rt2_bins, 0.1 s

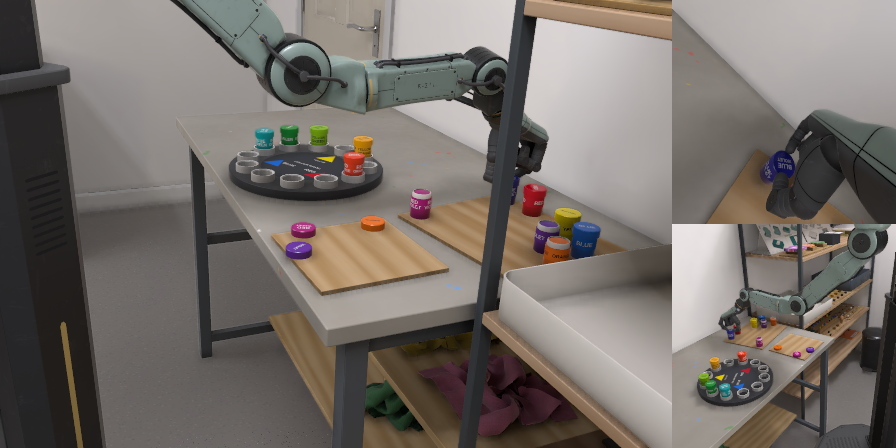R 693 -426 852, 2 -1 -100, 90 -43 2, 22, tips 22 28 127, 23 84 129, 8 54 76, -13 52 67. Base. Camera -563 -766 1273, 80 46 -39, 51 -86 3

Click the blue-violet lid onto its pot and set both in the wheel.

0 129 128 136 128 128 128 241 128 128 128 128 128 128 128 128 128 128 128 128 128 128 128
